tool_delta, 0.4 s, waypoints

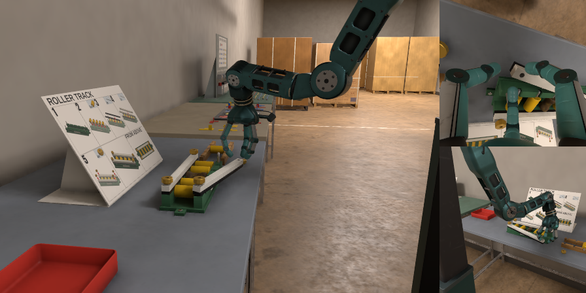R 65 281 1084, -8 98 -21, -36 -22 -91, 43, tips 0 -30 152, 26 15 153, -26 15 152. Base. Camera 349, 0 23 97, 100 0 0

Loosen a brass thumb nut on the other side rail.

R504568485505501491501t500500500i500500500m500500500 B500500500
